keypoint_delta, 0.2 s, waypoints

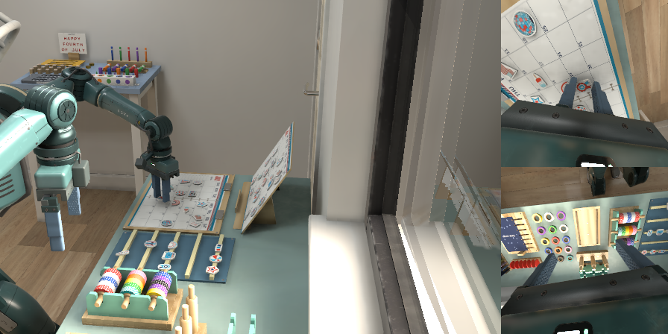R -303 499 870, 0 100 0, -5 0 100, 110. L -246 778 1533, -1 100 0, -74 -1 67, 29. Base. Camera 795, 1 41 91, 100 -2 0

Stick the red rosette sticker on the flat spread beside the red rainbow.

L499510501502500496496500502 B500500500
